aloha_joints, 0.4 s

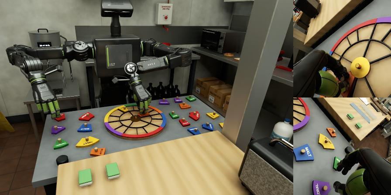R joints 57 88 -55 115 86 -52 7, 440 -371 99, 4 3 -100, 94 35 5, 22, tips 15 28 124, 24 65 125, 6 65 125, -10 40 66, -21 39 60. L joints 92 18 -102 117 51 -98 110, 430 34 40, 2 10 -99, -98 -19 -4, 4, tips 15 -36 124, 24 -53 125, 6 -56 125, -10 -43 56, -22 -42 51. Torso joints 387. Base. Camera 1225 -246 522, -84 32 -43, 35 94 3
[1.597, 0.310, -1.781, 2.045, 0.891, -1.714, 1.920, 0.04, 0.015, -0.036, 0.124, 0.024, -0.053, 0.125, 0.006, -0.056, 0.125, -0.010, -0.043, 0.056, -0.022, -0.042, 0.051, 0.995, 1.545, -0.967, 2.002, 1.506, -0.909, 0.119, 0.23, 0.015, 0.028, 0.124, 0.024, 0.065, 0.125, 0.006, 0.065, 0.125, -0.010, 0.040, 0.066, -0.021, 0.039, 0.060, 0.387, 0.000, 0.000, 0.000]

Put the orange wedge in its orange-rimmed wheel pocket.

[1.575, 0.362, -1.790, 2.105, 0.813, -1.677, 1.975, 0.00, 0.015, -0.048, 0.120, 0.023, -0.051, 0.125, 0.006, -0.048, 0.121, -0.010, -0.043, 0.055, -0.022, -0.041, 0.051, 0.994, 1.543, -0.968, 1.998, 1.507, -0.909, 0.116, 0.23, 0.015, 0.028, 0.124, 0.024, 0.065, 0.125, 0.006, 0.066, 0.125, -0.010, 0.040, 0.066, -0.021, 0.039, 0.059, 0.386, 0.000, 0.000, 0.000]
